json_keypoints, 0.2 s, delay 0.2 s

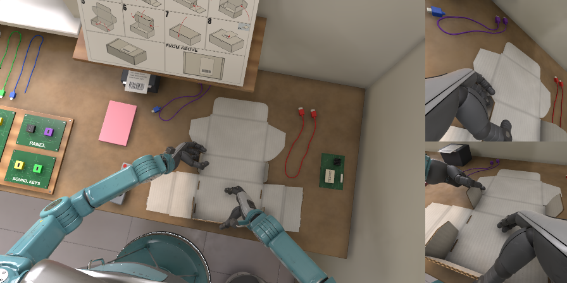R 356 -237 43, -25 59 -77, 94 -5 -34, 96, tips 15 -17 120, 22 110 122, 4 111 123. L 514 -151 53, 0 -95 -31, -71 -22 67, 39, tips 15 -10 115, 15 -84 116, 6 -44 74. Base. Camera 292 -204 1286, 22 3 -98, 14 -99 0
{"right": {"points": [385.8, -308.1, 134.7, 301.6, -234.0, 62.7, 410.3, -239.9, 22.8], "thumb": [15.3, -16.6, 119.9], "index": [21.6, 109.8, 121.8], "middle": [4.2, 110.9, 122.9]}, "left": {"points": [514.3, -37.4, 89.9, 493.5, -157.9, 72.5, 534.9, -145.0, 33.0], "thumb": [15.4, -10.0, 114.8], "index": [15.0, -83.6, 115.7], "middle": [6.2, -43.7, 74.4]}, "base": [0.0, 0.0, 0.000]}

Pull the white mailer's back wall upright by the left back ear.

{"right": {"points": [383.3, -307.6, 110.9, 291.8, -233.2, 48.7, 395.7, -238.9, -2.6], "thumb": [15.9, -17.0, 120.1], "index": [21.6, 109.9, 121.7], "middle": [-8.8, 112.8, 124.0]}, "left": {"points": [497.2, -41.8, 93.3, 475.7, -162.4, 77.4, 517.5, -150.6, 38.5], "thumb": [15.4, -10.3, 114.4], "index": [15.0, -83.5, 115.8], "middle": [6.2, -43.7, 74.5]}}
